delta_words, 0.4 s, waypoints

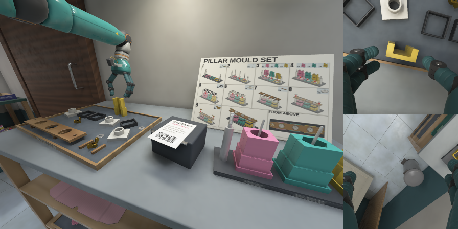R 400 -95 -138, 0 100 0, -42 0 91, 126, tips 0 -75 146, 12 74 147, -12 74 147. L -244 107 532, -12 96 -25, -97 -6 25, 62, tips 0 40 146, 12 -39 147, -12 -38 146. Base. Head 40 22. Camera 222, 0 37 93, 100 0 0

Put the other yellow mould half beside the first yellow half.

R right 0 L left 4 down 25 ccw 1 open 1t500500500i500500500m500500500 B500500500
